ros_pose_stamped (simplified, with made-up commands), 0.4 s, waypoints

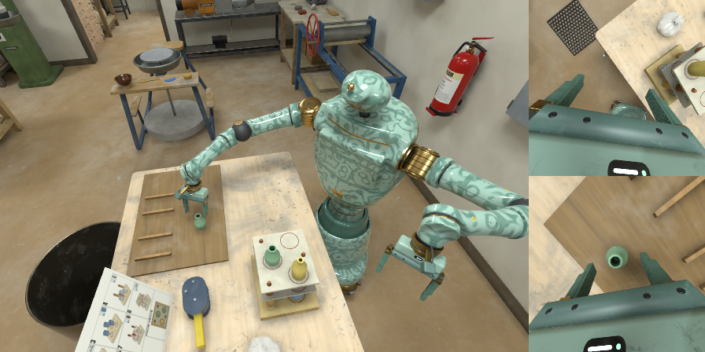R 654 -392 862, 23 13 -96, 48 -88 -1, 79. L 477 382 1082, 35 2 -94, 9 -100 1, 110. Base. Camera 950 353 1828, -49 -50 -72, -70 71 -3
right_pose: {position: {x: 0.6537, y: -0.3919, z: 0.8617}, orientation: {x: -0.960, y: -0.245, z: -0.130, w: 0.036}}
right_gripper: {position: 0.0786}
left_pose: {position: {x: 0.4765, y: 0.3817, z: 1.0823}, orientation: {x: -0.983, y: -0.048, z: -0.177, w: 0.003}}
left_gripper: {position: 0.1099}
base: {forward: 0.0000, left: 0.0000, turn_left: 0.000}

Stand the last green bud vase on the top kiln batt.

right_pose: {position: {x: 0.6553, y: -0.3876, z: 0.7852}, orientation: {x: -0.960, y: -0.246, z: -0.128, w: 0.037}}
base: {forward: 0.0002, left: 0.0000, turn_left: 0.000}
